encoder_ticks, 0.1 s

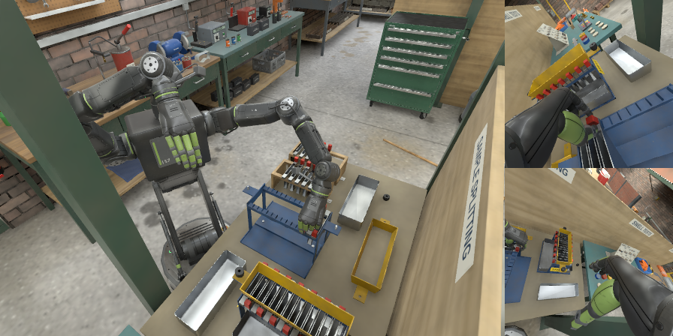R joints 143 11 -89 74 -76 98 -116, 427 10 564, 0 0 -100, 100 0 0, 96, tips 15 -12 123, 21 106 124, 4 106 125, -13 107 122, -28 104 102. L joints -65 134 44 67 152 -53 -62, 577 310 200, -4 -2 -100, -56 83 0, 8, tips 14 -30 124, 16 -61 126, 7 -45 63, -10 -43 56, -22 -41 51. Torso joints 394. Base. Camera 1046 -87 1024, -68 31 -67, 45 89 -5
3672,2170,1033,2885,1181,3161,727,96,15,-12,123,21,106,124,4,106,125,-13,107,122,-28,104,102,1313,3572,2548,2812,3781,1448,1344,8,14,-30,124,16,-61,126,7,-45,63,-10,-43,56,-22,-41,51,394,0,0,2048

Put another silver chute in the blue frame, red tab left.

3672,2170,1033,2885,1181,3161,727,96,15,-12,123,21,106,124,4,106,125,-13,107,122,-28,104,102,1313,3572,2548,2812,3781,1448,1344,16,15,-26,124,15,-69,125,6,-44,69,-10,-41,61,-21,-40,56,394,0,0,2048
